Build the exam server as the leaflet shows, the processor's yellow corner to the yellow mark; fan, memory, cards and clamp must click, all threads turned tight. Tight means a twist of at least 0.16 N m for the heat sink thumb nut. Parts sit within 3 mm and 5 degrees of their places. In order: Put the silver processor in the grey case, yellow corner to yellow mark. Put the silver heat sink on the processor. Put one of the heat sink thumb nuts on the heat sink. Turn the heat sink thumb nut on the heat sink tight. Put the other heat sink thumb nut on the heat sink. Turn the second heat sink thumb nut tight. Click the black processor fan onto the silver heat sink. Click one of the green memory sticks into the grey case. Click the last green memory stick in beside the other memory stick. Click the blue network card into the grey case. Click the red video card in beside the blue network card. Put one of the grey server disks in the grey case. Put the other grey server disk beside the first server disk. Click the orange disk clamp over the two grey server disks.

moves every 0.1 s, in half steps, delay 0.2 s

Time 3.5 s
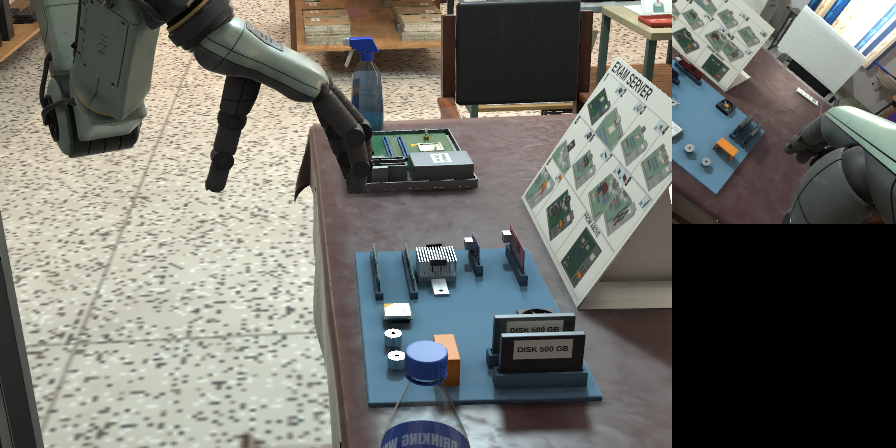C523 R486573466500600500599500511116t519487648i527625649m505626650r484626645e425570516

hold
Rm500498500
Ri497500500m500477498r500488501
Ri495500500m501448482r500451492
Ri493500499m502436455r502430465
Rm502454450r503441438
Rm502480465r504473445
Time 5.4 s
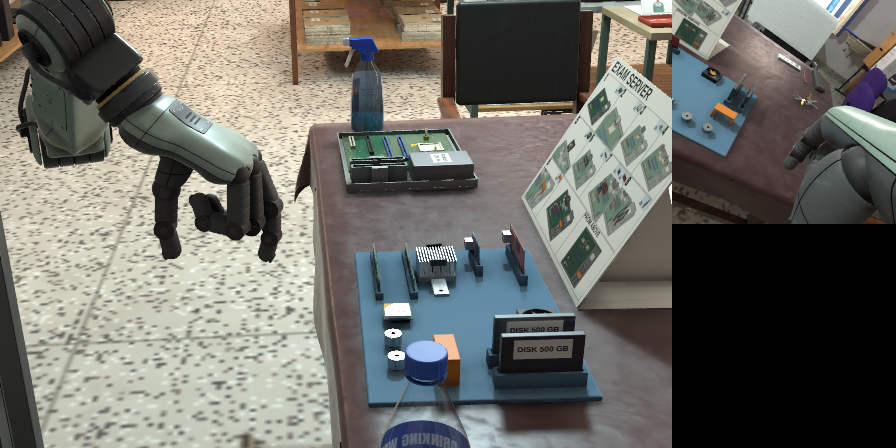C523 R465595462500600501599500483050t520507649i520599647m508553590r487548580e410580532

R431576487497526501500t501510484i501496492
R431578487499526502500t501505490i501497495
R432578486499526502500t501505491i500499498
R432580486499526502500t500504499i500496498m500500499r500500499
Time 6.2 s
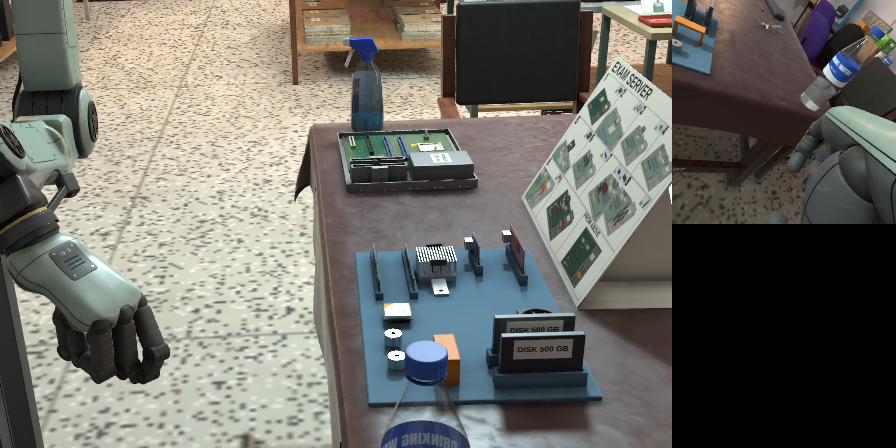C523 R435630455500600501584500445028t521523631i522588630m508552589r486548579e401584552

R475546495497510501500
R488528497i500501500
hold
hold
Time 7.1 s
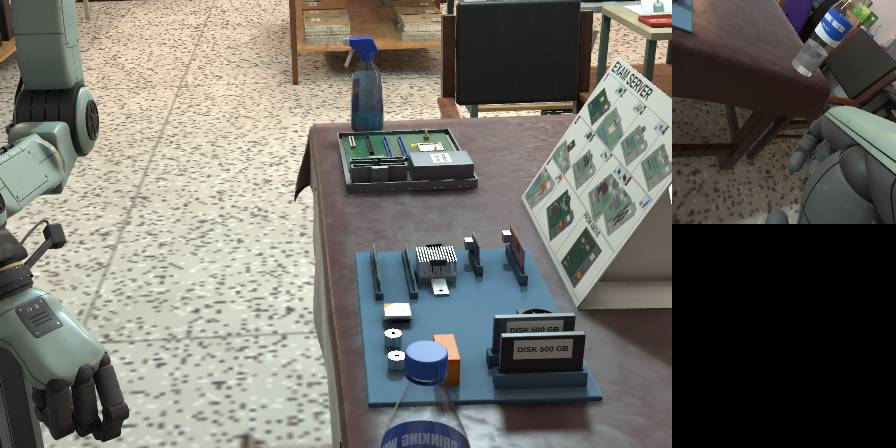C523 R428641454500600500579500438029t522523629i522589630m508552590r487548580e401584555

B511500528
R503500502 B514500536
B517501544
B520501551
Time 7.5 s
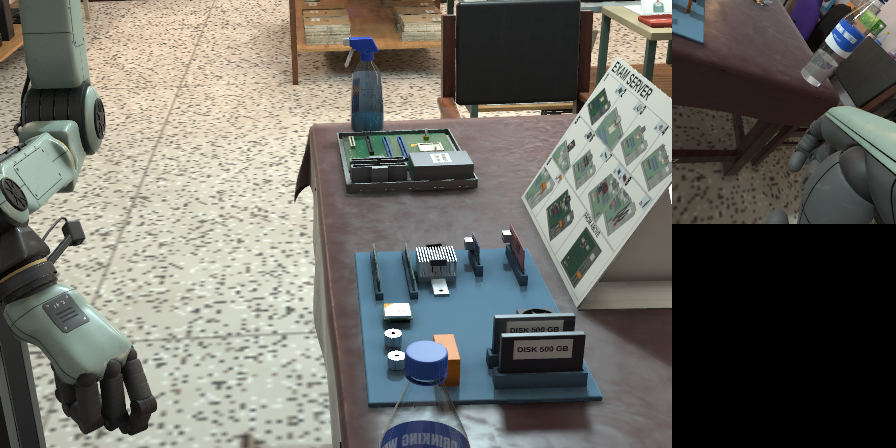C523 R439641458500600500583500444029t522523629i522589630m508552590r487548580e406584557

B522501554
R502500501 B524501558
B525501562
B525502564
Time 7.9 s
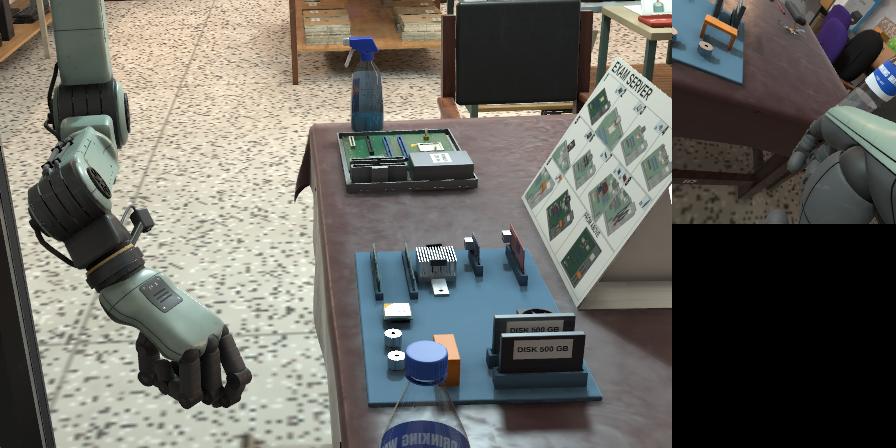C523 R463641470500600500590500457029t522523629i522589630m508552590r487548580e415584563

B525502565
B525501561
B524501558
B522501556
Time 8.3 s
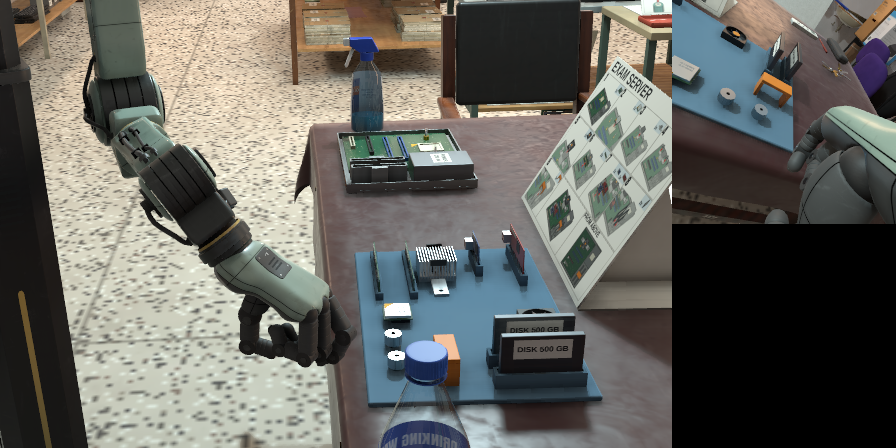C523 R491641491500600500597500476029t522523629i522590630m508552590r487548580e425584572

B520501551
B518501544
B515501537
B512501528
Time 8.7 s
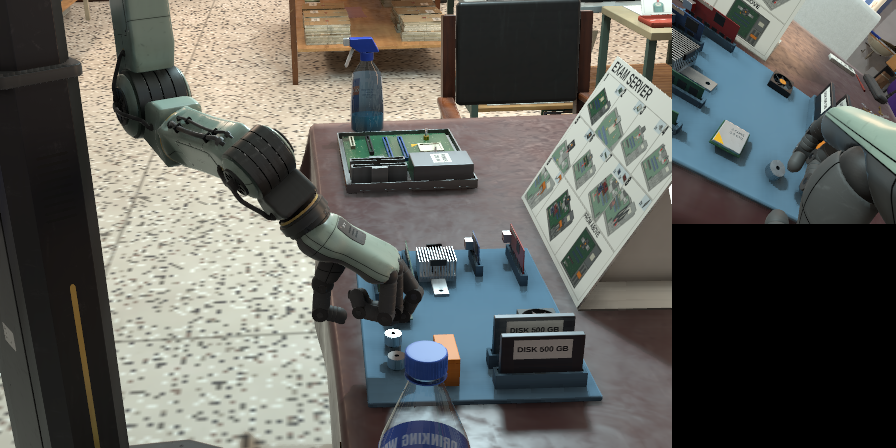C523 R510641512500600500600500493029t522523629i522590630m508552590r487548580e431584581

B508500520
B504500511
R498500496
hold
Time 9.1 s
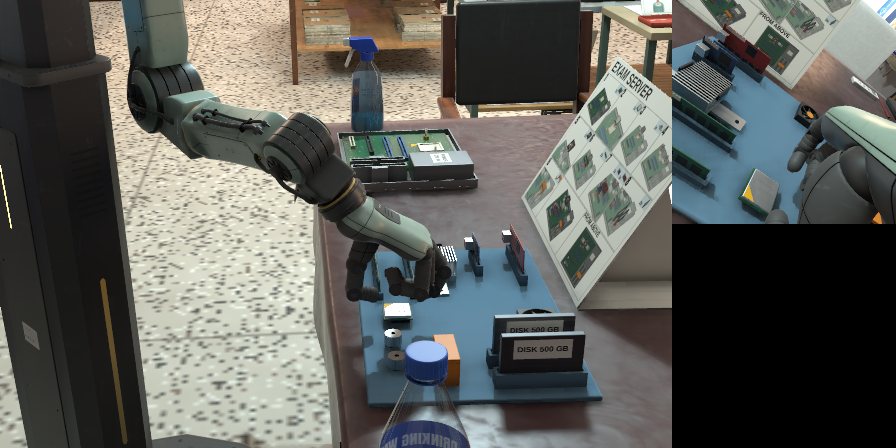C523 R519641524500600500600500501029t522523629i522590630m508552590r487548580e434584585

hold
hold
R501510510500498500500
R499520516500496500500
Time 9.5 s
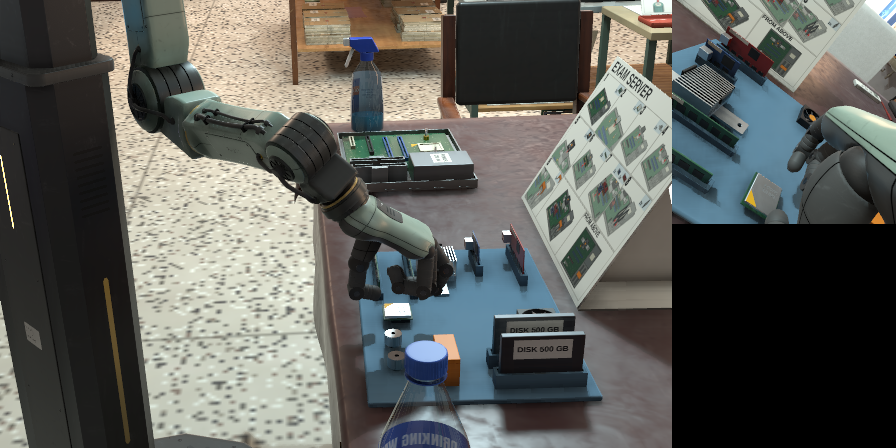C523 R518641523500600500600500501029t522523629i522590630m508552590r487548580e434584585

R499526512500496500500
R501526503
R500518500
hold
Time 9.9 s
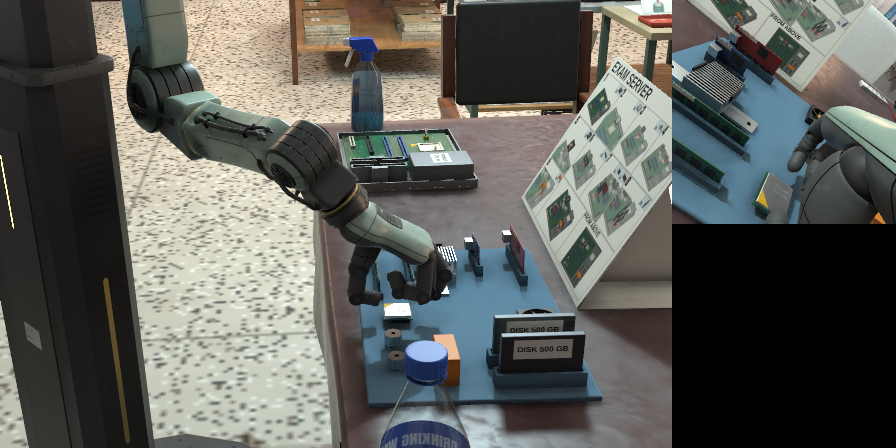C523 R518646525500600500600500504029t522523629i522590630m508552590r487548580e433585585

hold
Rt500501500i500498500
Rt500504500i501495500
Rt500504500
Rt500505500i501495500
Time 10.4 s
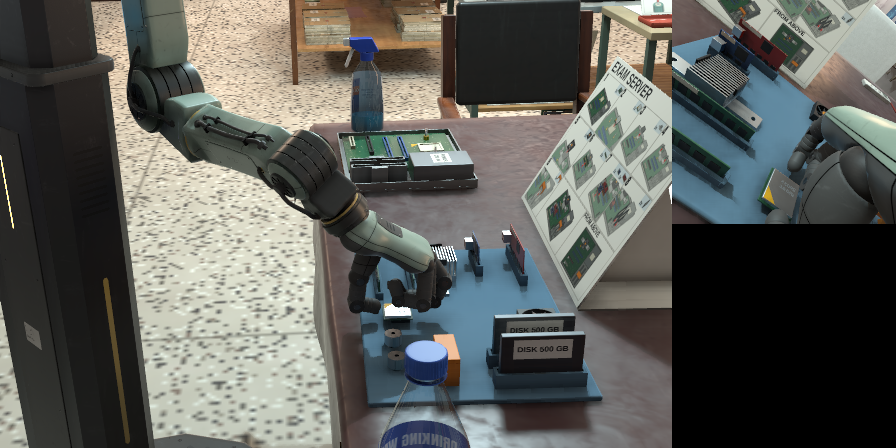C523 R518647525500600500600500503028t522524629i522588630m508552590r487548580e433585585

Ri500495500
Rt500503500i500495500
Rt500501500i500498500
Rt500500499i500498499m500500499r500500499
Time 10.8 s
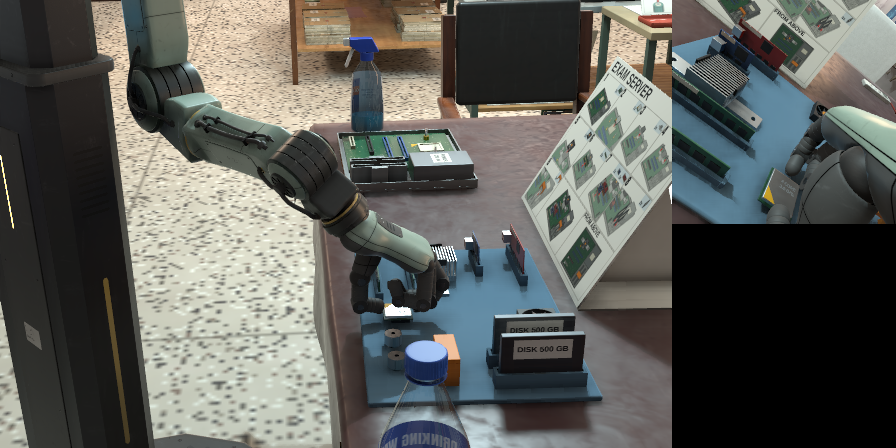C523 R518647525500600500600500503020t522529629i523582631m508552590r487548580e433585585

Rt500502498i500496498m500500496r500500497
Rt501504498i501495498r500500496
Rm500500496r500500496
Rt500506498i501493498m500500496r500500496
Rm500500496r500500497
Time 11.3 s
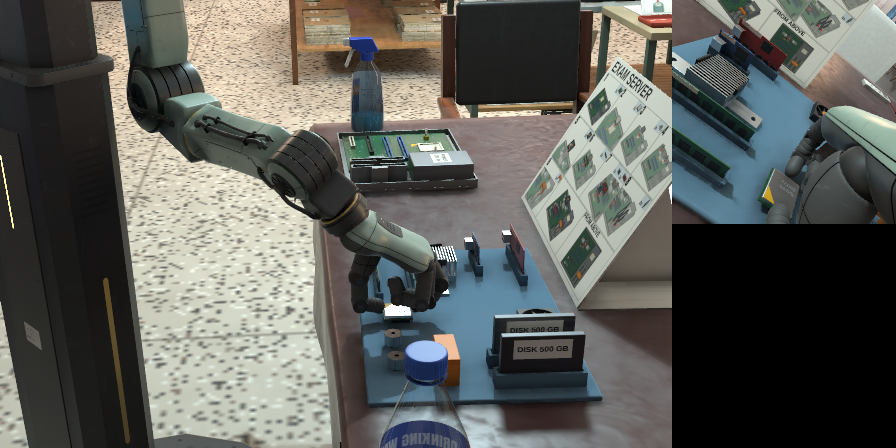C523 R518647525500600500600500503020t523529629i523582630m508553586r487548576e433585585

Rm500500496r500500497
Rm500500496r500501497
hold
Rm500500497r500501497
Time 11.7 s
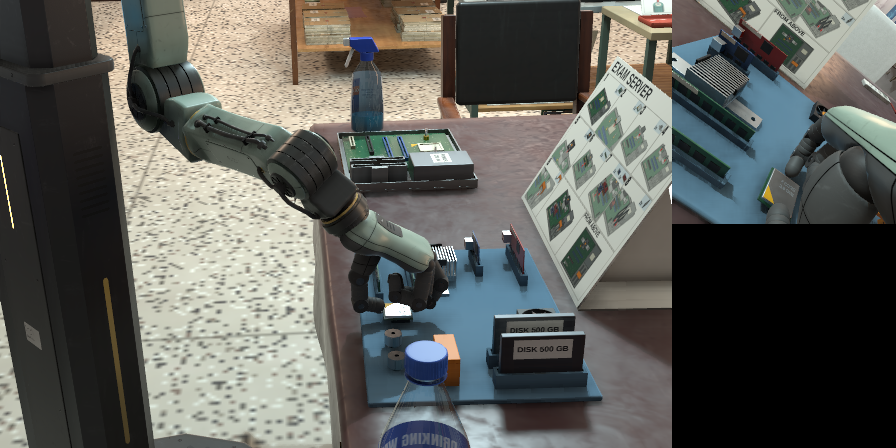C523 R518647525500600500600500503020t523529629i523582631m508553581r487549572e433585585

R500498500m500501497r500501497
R501482503
R502464511
R506454538m500501499r500502499
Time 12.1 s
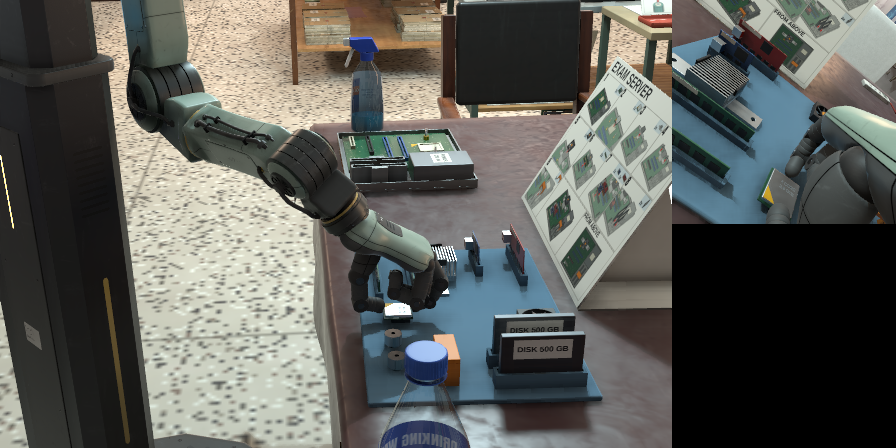C523 R518645525500600500600500503020t523529629i523582631m508553577r486550568e433585585

R510454564
R513460584
R514470594
R515480599
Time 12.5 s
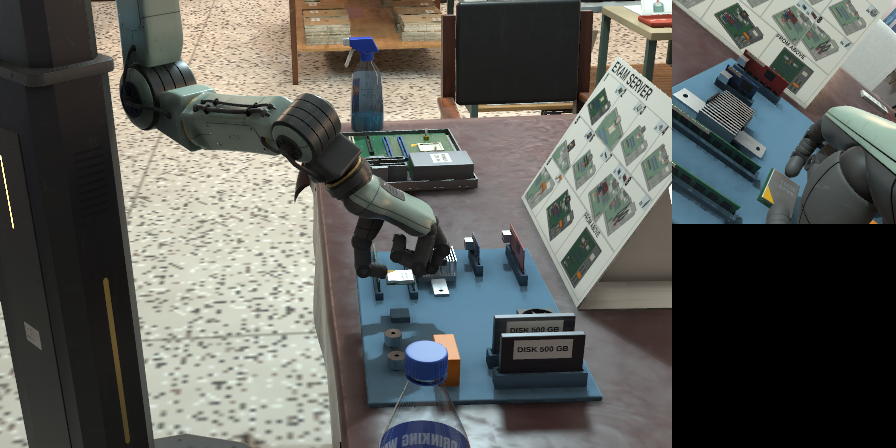C523 R521635541500600499600500503021t523529629i523582631m508554576r486552567e428585591

R515484599
R515486599502498501500
R515488599
R517492600
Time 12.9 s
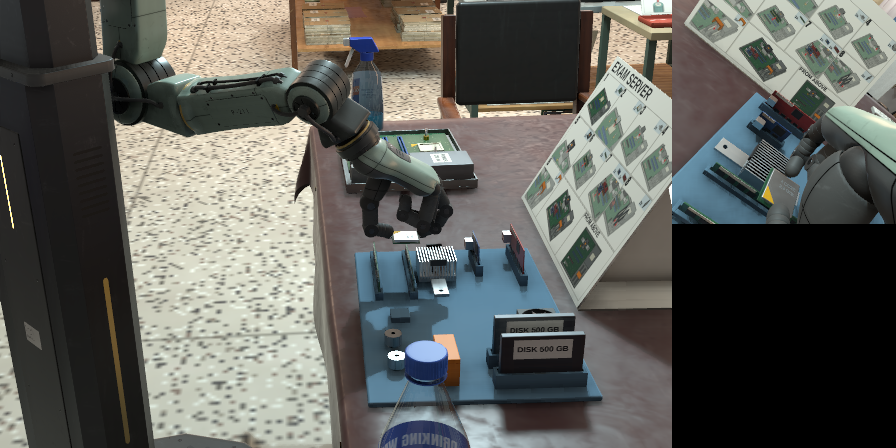C523 R524631563499600499600501504021t523529629i523582631m508554576r486552567e419584596

R515494599
R516494598
R514496597
R514498597
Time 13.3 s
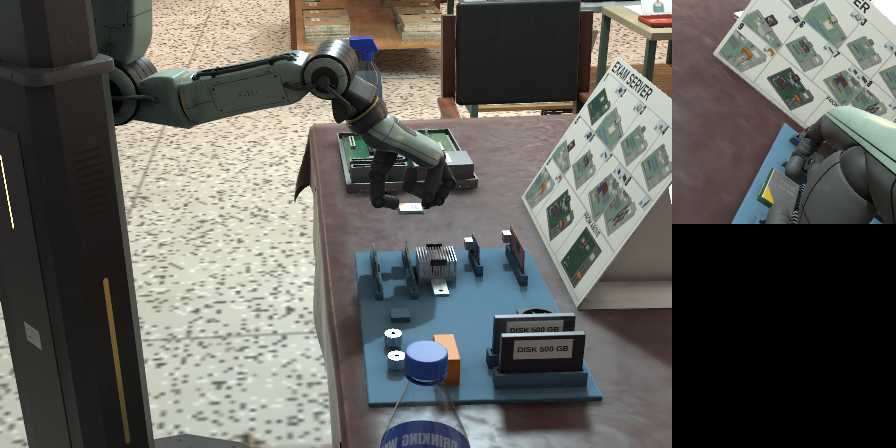C523 R527630583499600499600501504021t523529629i523582631m508554576r486552567e414584593

R515498599503498499500
R517498600
R517500600
R517502600
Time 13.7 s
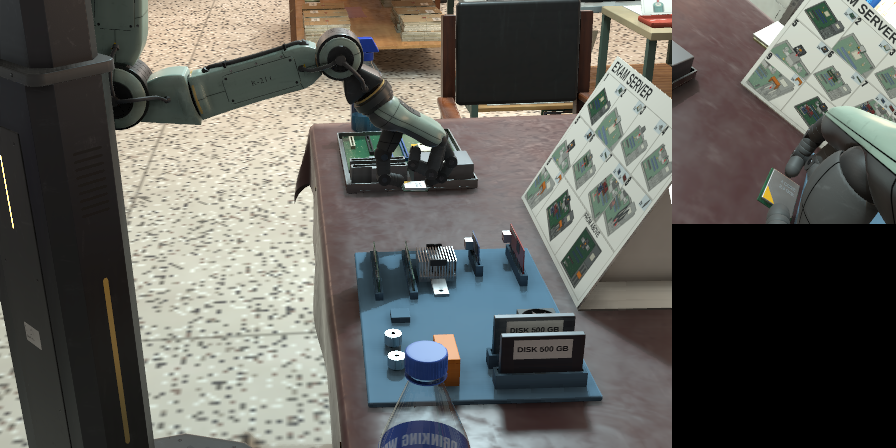C523 R531629608499600499600501504021t523529629i523582631m508554576r486552567e416584589

R517502600
R517502600501498498500
R515504599
R515504599
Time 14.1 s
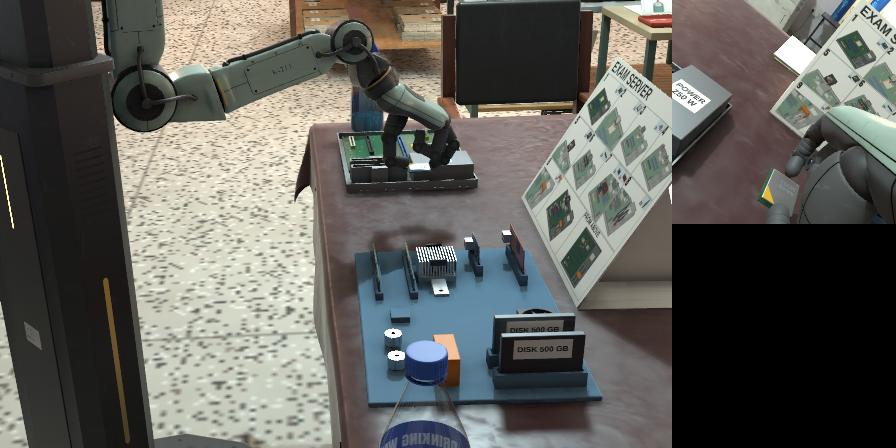C523 R534630628500600499600500505021t523529629i523582631m508554576r486552567e426585589

R517504600
R517506600
R515508599502498501500
R515508599
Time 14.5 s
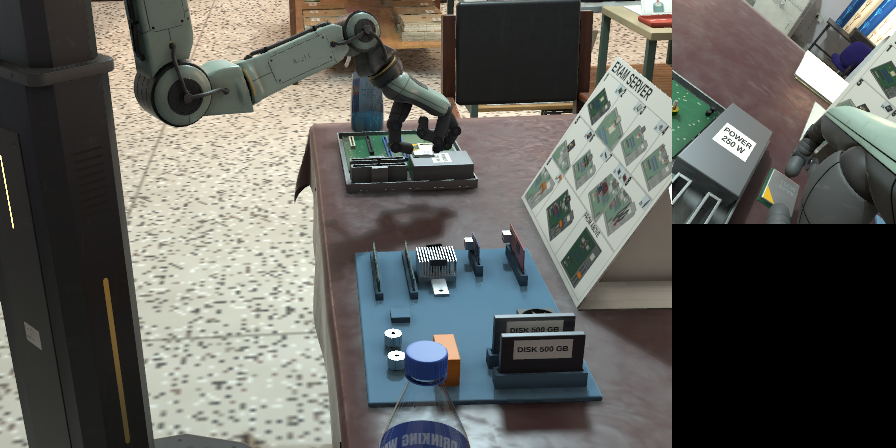C523 R538631650500600499600500505021t523529629i523582631m508554576r486552567e437584596

R515510599t499505498
R515512599
R517514600
R516516598
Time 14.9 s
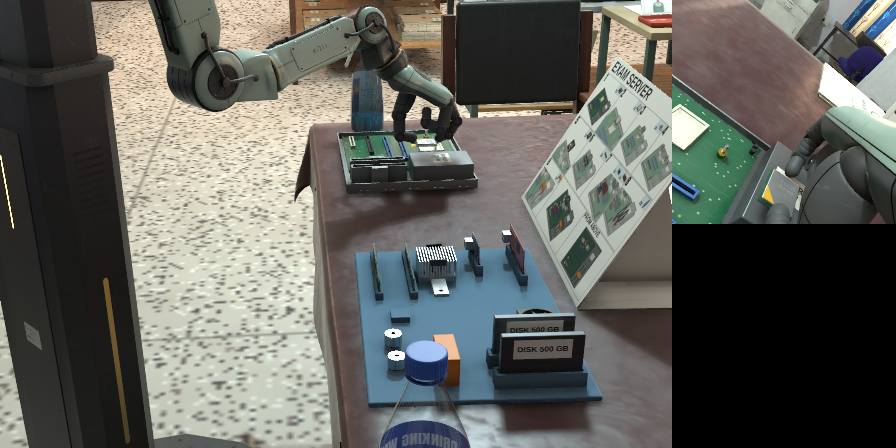C523 R541634673500600499600500506020t522529629i523582631m508554576r486552567e449581608

R514520597
R515526589
R512532578
R507534551
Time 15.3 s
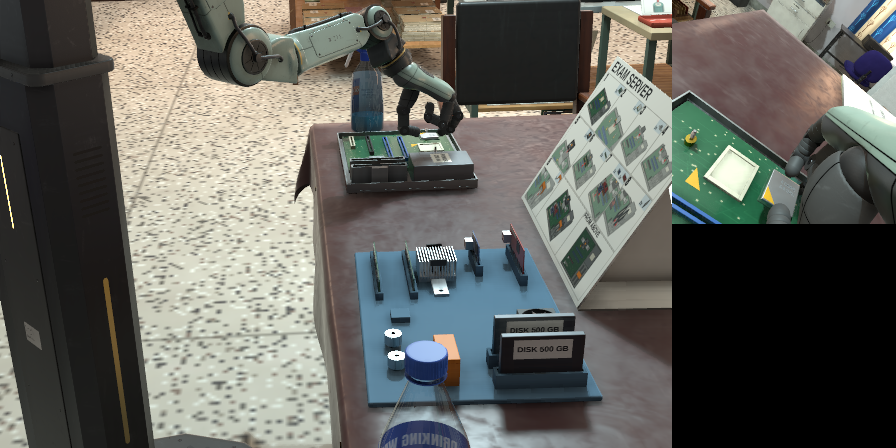C523 R544639694499600499600501506020t522529629i523582631m508554576r486552567e458574624

R503532524
R503520507
hold
hold
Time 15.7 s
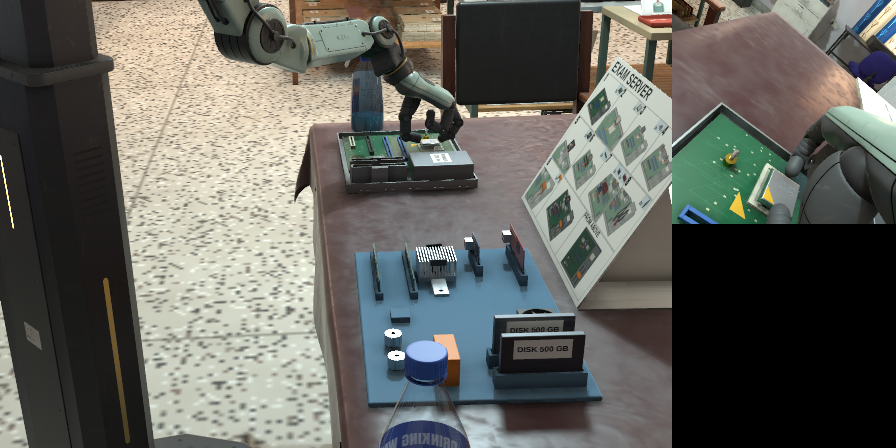C523 R545645702500600499600501506020t522529629i523582631m508554576r486552567e462570631

hold
R501502498
R504504498
hold
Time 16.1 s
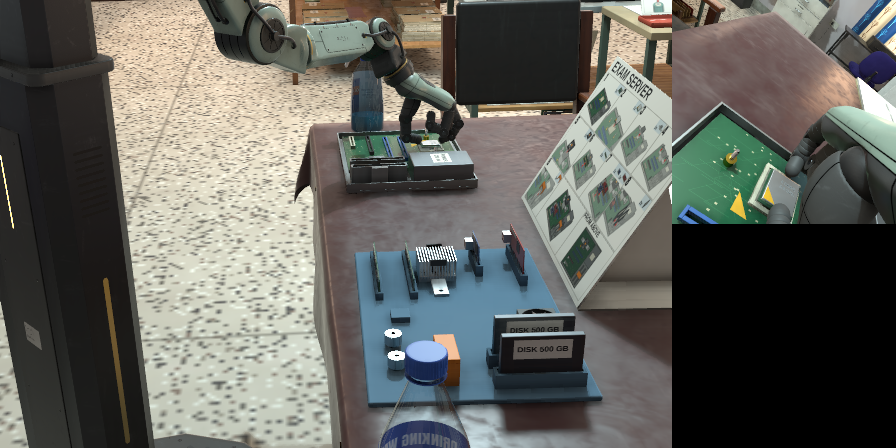C523 R546646702500600500600500506020t522529629i523582631m508554576r486552567e462570631

hold
R500502500
hold
R500504500
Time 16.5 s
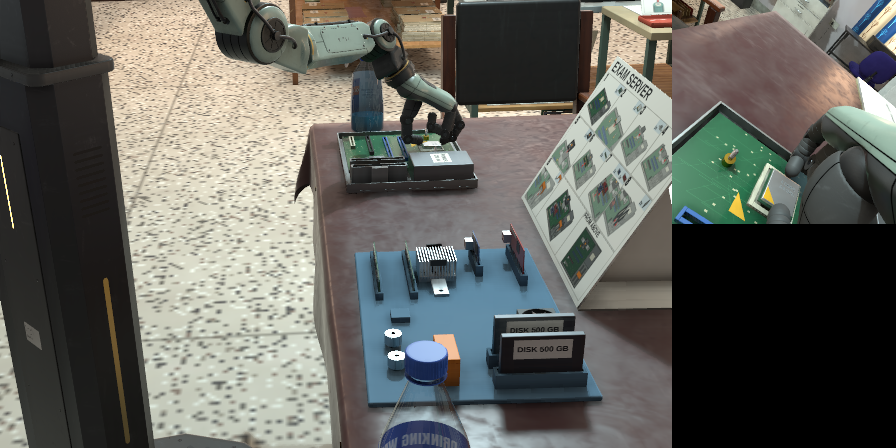C523 R546646702500600500600500506020t522529629i523582631m508554576r486552567e463570631

R500506500
R500506500
hold
hold
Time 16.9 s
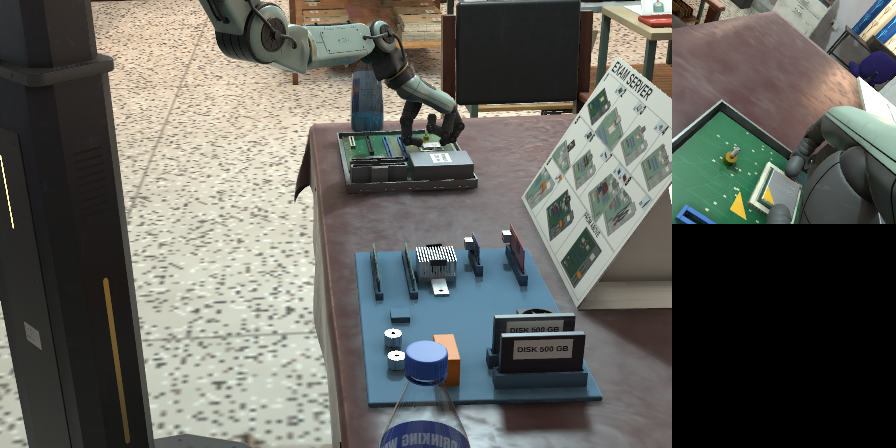C523 R546647702500600500600500506021t522529629i523582631m508554576r486552567e463570631

Rt500502499i501496498
R500504500t500501500i500499500
Rt500499500i500501500
R500500500
R500484500t500498500i500502500
R500466500t500498500i500502500
R500462500t500496500i499505500m500499506r500498505
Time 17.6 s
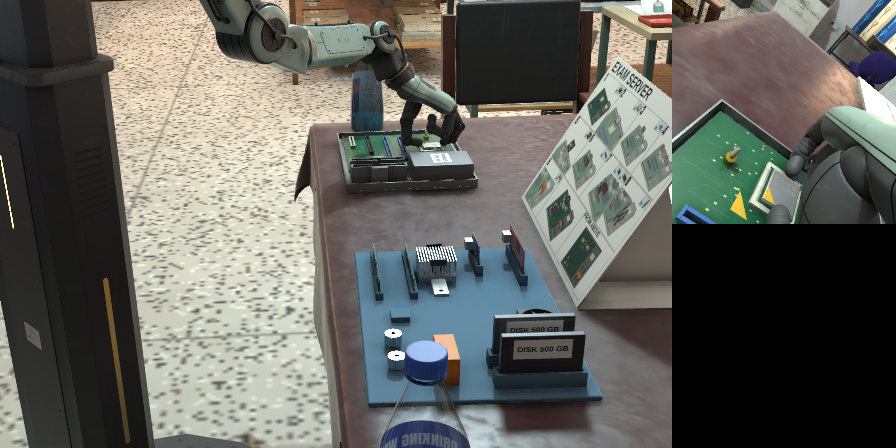C523 R546646702500600500600500506022t522528629i523583631m508554576r486552567e463570631

R498468499t500497500m500498509r500497508
R500480500m500498509r500497508
Rm500500507r500499506
Rr500499504
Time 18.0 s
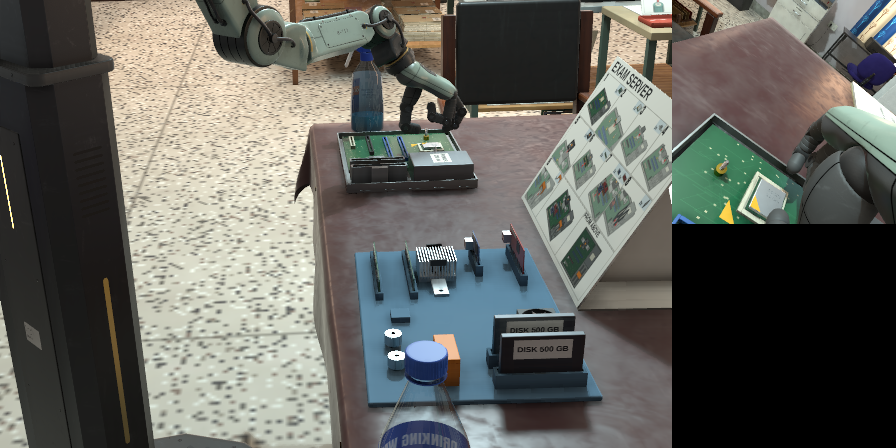C523 R546639702500600500600500506027t522524629i522588631m508552584r487549575e462571630

Rm500500503r500500503
R497502501
R483510500r500500501
R468518500
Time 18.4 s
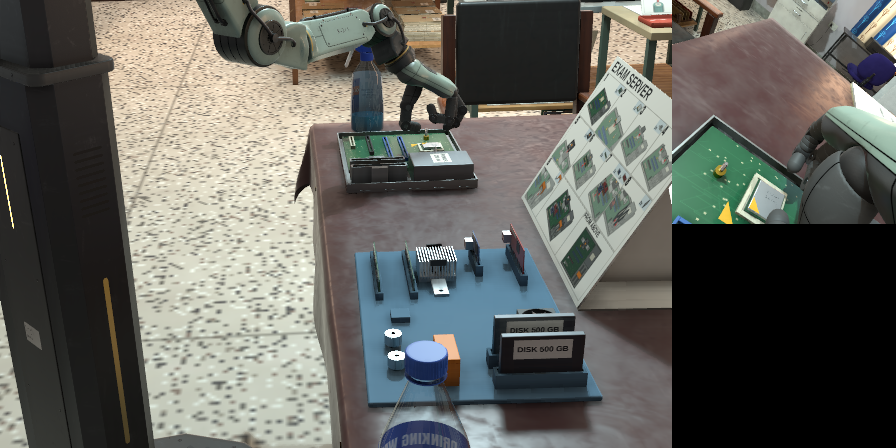C523 R546639702500600500600500506027t522524629i522588631m508552589r487549579e462571630

R466520501
R470520502
R481522499
R493522500
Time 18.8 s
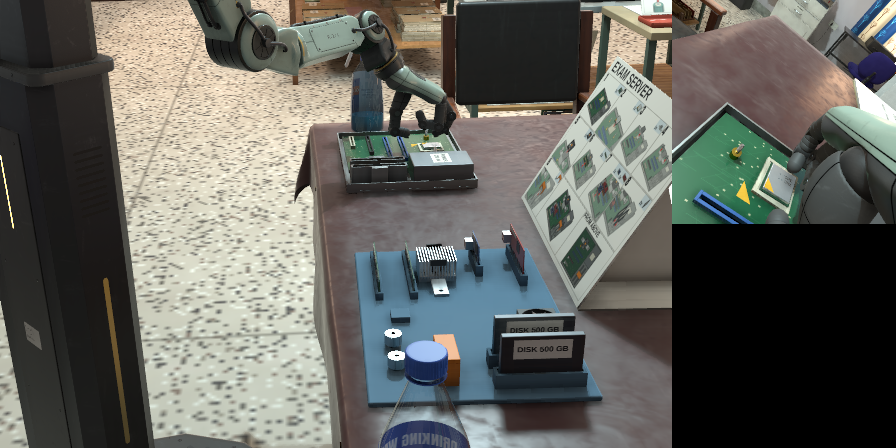C523 R539643702500600500600500506027t522524629i522588631m508552589r487548580e458573628

R497516501
R499508502
R497506501
R496504502
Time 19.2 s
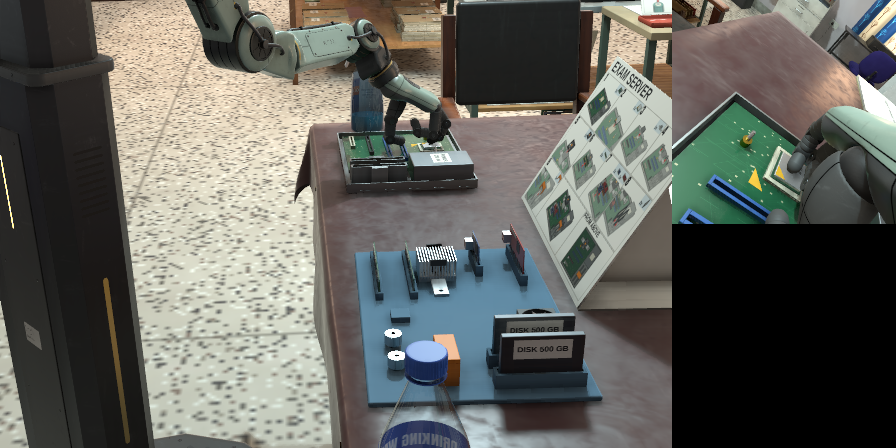C523 R538646702500600500600500506027t522524629i522588630m508552589r487548580e458573628

hold
R498504503
hold
hold
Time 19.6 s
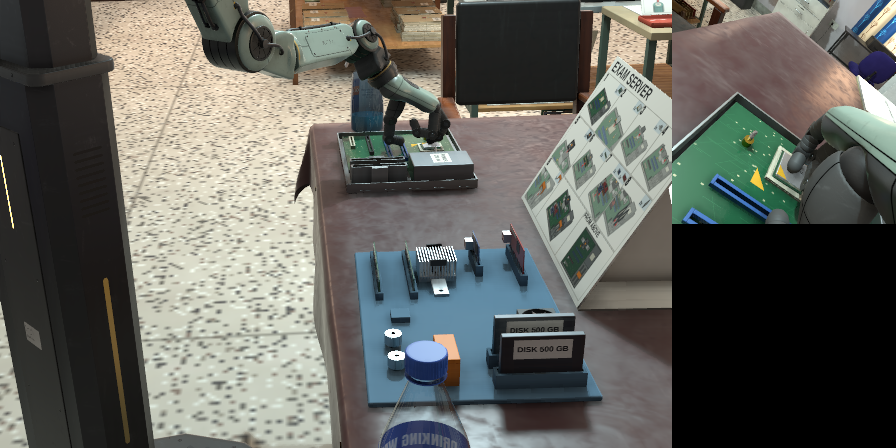C523 R538646703500600500600500506027t522524629i522588630m508552589r487548580e457573629

hold
R499486502
R497466501
R500460500
R501468498
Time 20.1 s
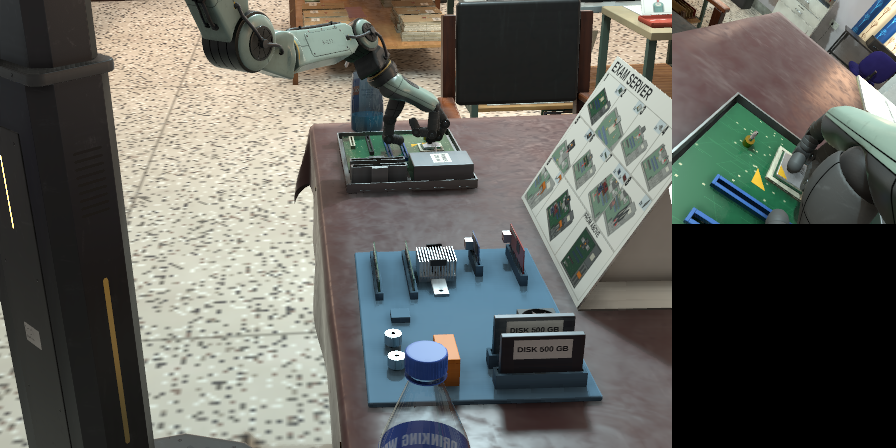C523 R537644703500600500600500506027t522524629i522588631m508552589r487548580e457573628

R500482500
hold
hold
hold
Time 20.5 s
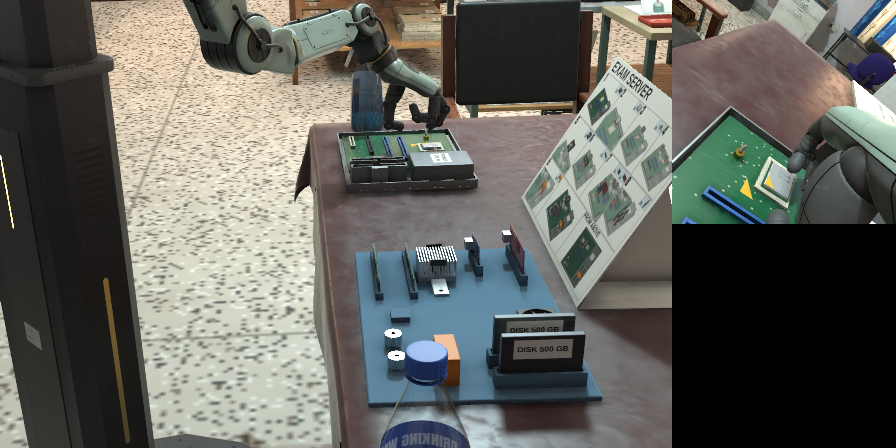C523 R537638703500600500600500506027t522524629i522588631m508552589r487548580e457574628

R502506487
R505514472
R504518466
R505518467
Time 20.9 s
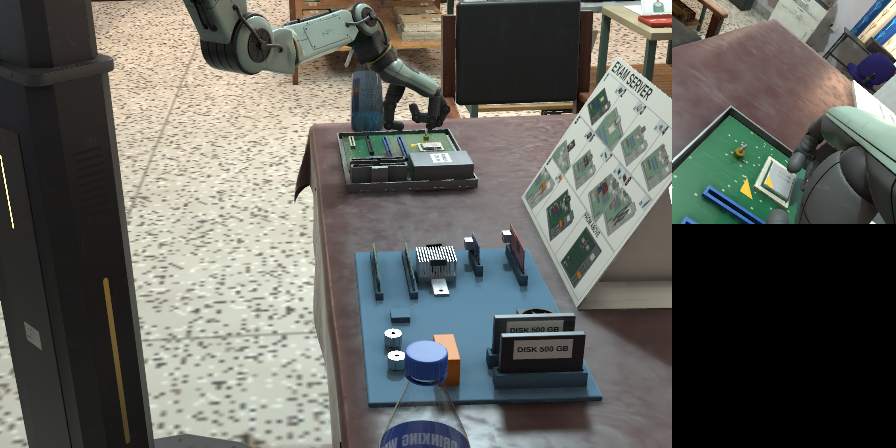C523 R538639701500600499600500506027t522524629i522588631m508552589r487548580e456575626

R503522473
R501522484
R500522493
R499520497
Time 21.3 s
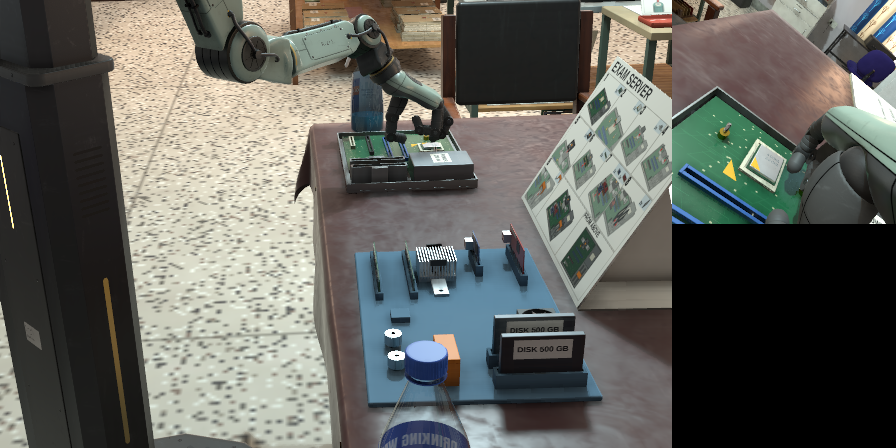C523 R539644694500600500600500506027t522524629i522588631m508552589r487548580e455576622

R501510503
R498504506
R498502506
R498502506t501500500
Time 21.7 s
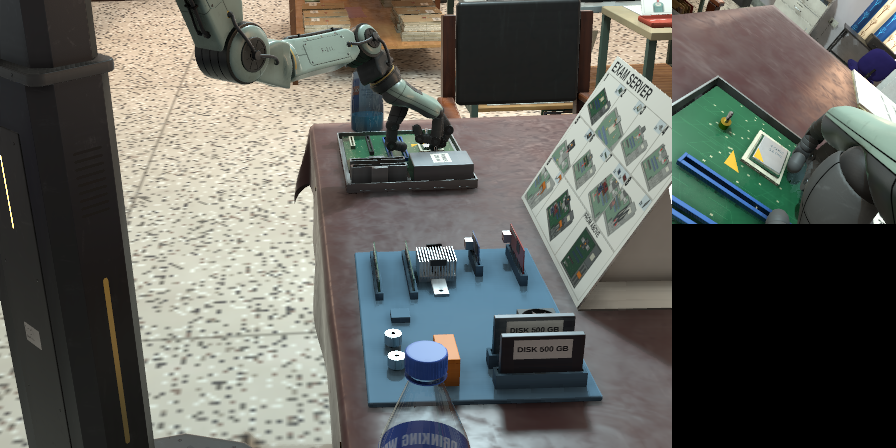C523 R538647695500600500600500506027t521524629i522588631m508552589r487548580e455576623

R499502504
hold
hold
R501492498t501500500
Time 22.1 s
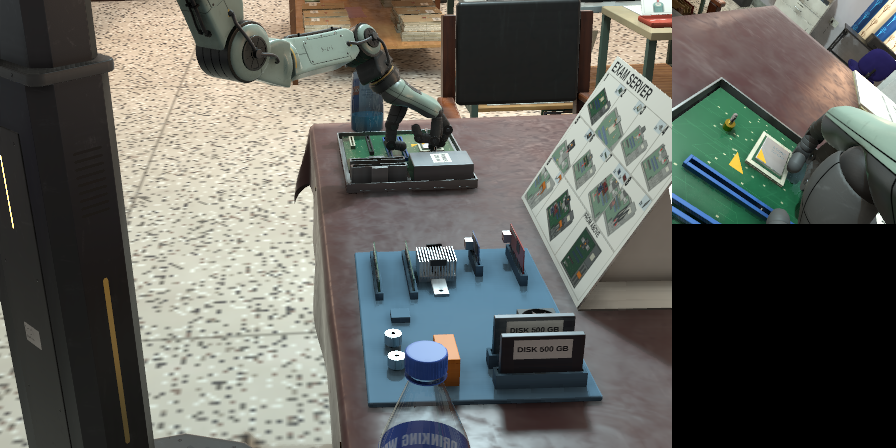C523 R538647695500600500600500506027t522525629i522588631m508552589r487548580e455576623

R501480498
R501470498
R498468499
R498474499
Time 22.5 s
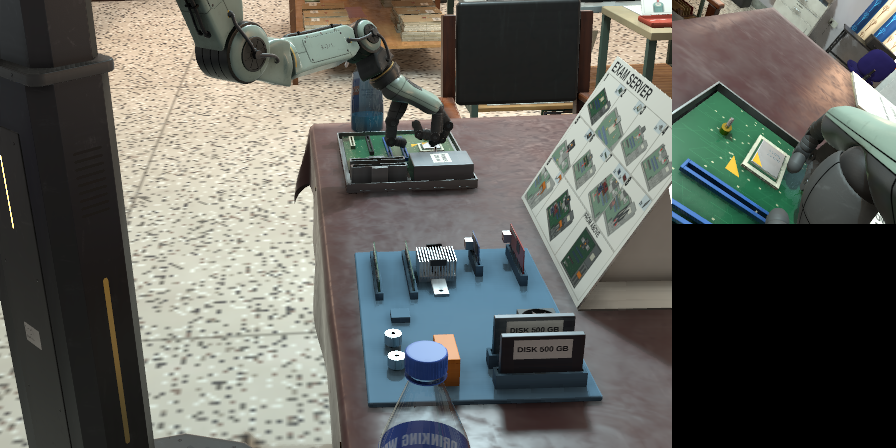C523 R538643695500600500600500506027t522524629i522588631m508552589r487548580e455576622

R500480500
hold
hold
R500500500
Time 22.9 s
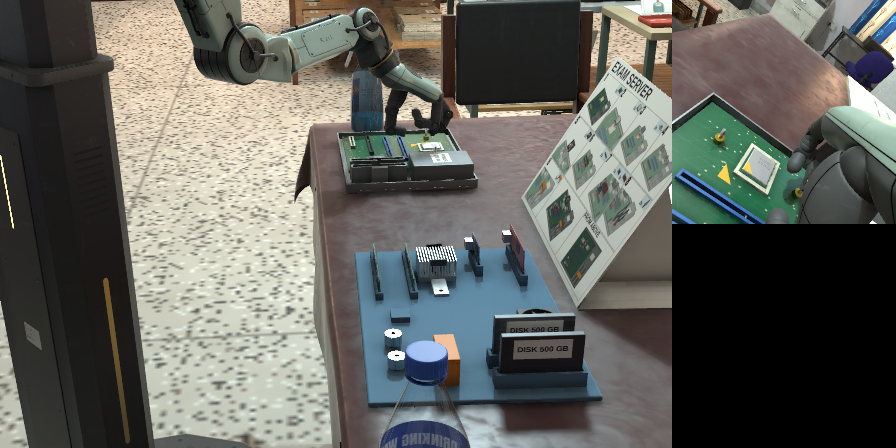C523 R538639695500600500600500506027t522524629i522588631m508552589r487548580e455576622

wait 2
Rt500498504i499504506
Rt500489515i498515516
Rt502474519i498528517
Rt500468513i499530509
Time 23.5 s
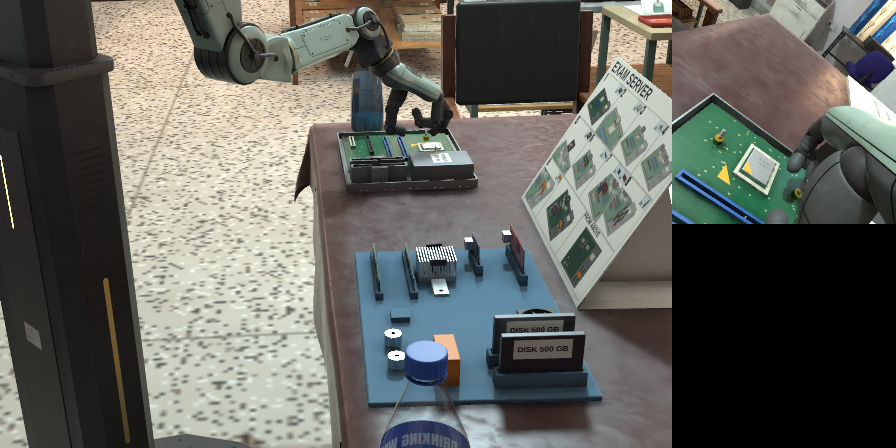C523 R538639695500600500600500506034t523521635i521595639m508552589r487548580e455576622

Rt498475504i500518502
Rt496488500i500508500
Rt497496499
hold
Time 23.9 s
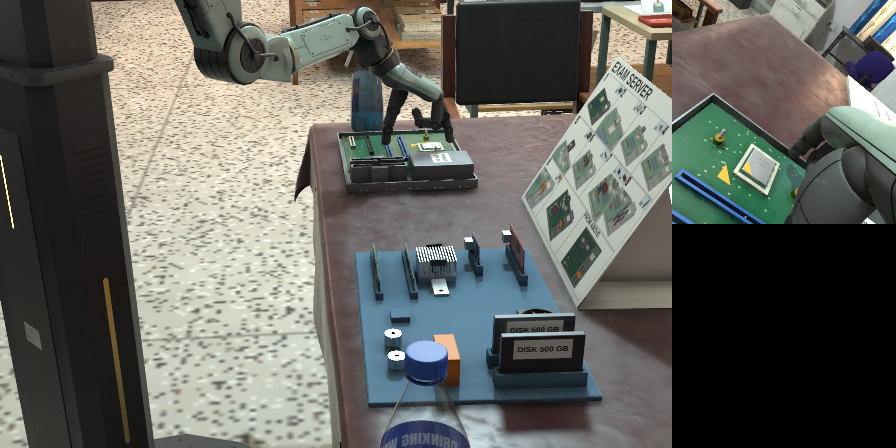C523 R538639695500600500600500506082t521488648i519625648m508552589r487548580e455576622

R499496497t500502501i500499501
R500482486500504500500t500506501i500496501
R500466471500510500500t500509501i500493501
R499462444500520500500t500510501i500491501
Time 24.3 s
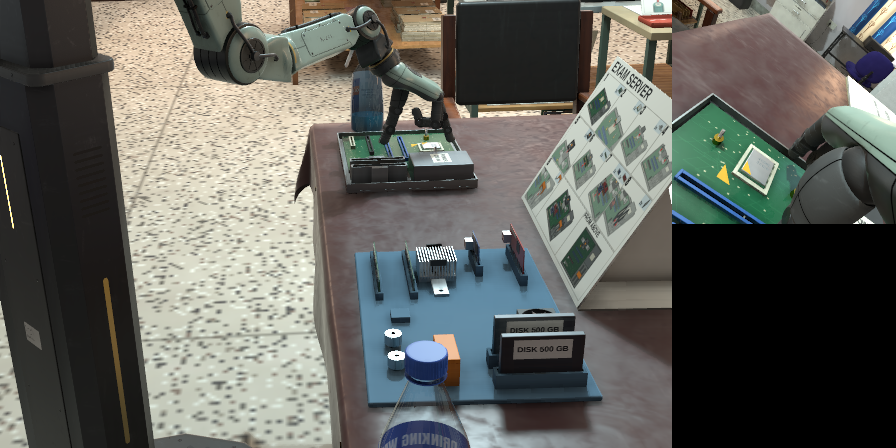C523 R538637694500600500600500505079t520489648i519623649m508552589r487548580e454577621

R498468417500528500500t500509500i500490500
R497478404500532500500t500506500i500490500
R498484402498534499500t500503498i500490500
R498488402497534501500t500502498i500494500
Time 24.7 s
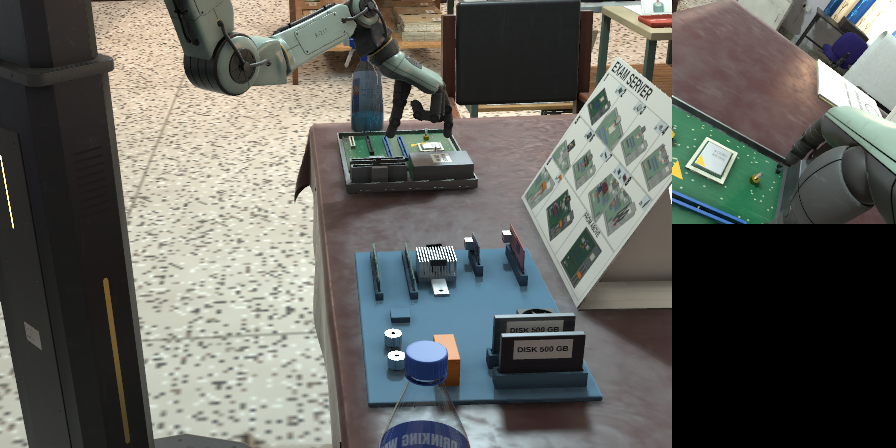C523 R538629675500600501598500482059t520502649i520608650m508552589r487548580e450580613

R498492402497534501500t500506500i500495500
R497494401497534501500i500496500
R497496401497534501500t500506500i500497500
R498498400498534499500t500504500
